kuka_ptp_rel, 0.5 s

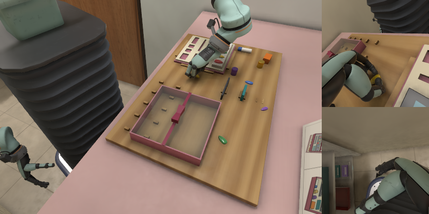R joints -28 13 -19 65 -143 1 -79, 136 -236 552, 67 57 -47, -5 -60 -80, 81, tips 13 -10 103, 18 89 104, 3 90 105. L joints 39 61 -59 83 134 -81 -59, 373 287 820, -19 5 -98, 15 99 2, 4, tips 15 -27 90, 16 -48 92, 5 -38 54. Torso joints 313. Base. Camera 661 -176 1255, -47 48 -74, 74 68 -2

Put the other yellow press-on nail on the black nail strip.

L: PTP_REL {A1 -0.65, A2 2.77, A3 0.88, A4 2.37, A5 1.12, A6 0.37, A7 1.01}
L: GRIP(0.4)
